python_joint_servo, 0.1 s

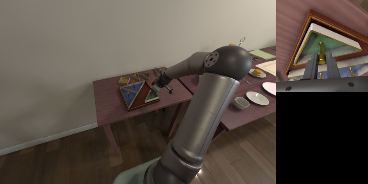R joints 58 33 38 111 2 30 -64, 535 -171 75, 33 23 -91, -57 82 0, 15. Torso joints 435. Camera 10 123 669, 67 -23 -70, -33 -94 0
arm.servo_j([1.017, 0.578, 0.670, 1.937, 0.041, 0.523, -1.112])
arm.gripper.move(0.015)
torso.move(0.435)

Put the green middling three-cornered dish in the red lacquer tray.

arm.servo_j([1.007, 0.603, 0.657, 1.946, 0.030, 0.490, -1.113])
arm.gripper.move(0.000)
